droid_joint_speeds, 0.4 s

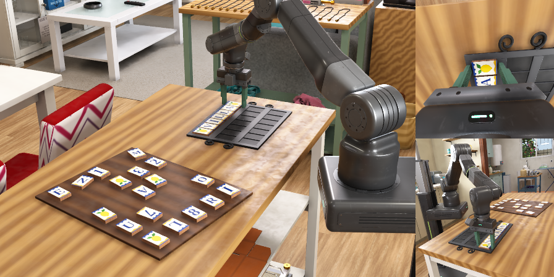R joints 53 68 47 0 65 -121, 416 -590 20, 0 0 -100, -93 38 0, 63. Torso joints 456. Camera 353 1395 834, 7 -90 -43, -100 -7 -2

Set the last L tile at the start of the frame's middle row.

[-0.03, -0.13, 0.09, -0.01, 0.03, 0.06, 0.42, 0.000]
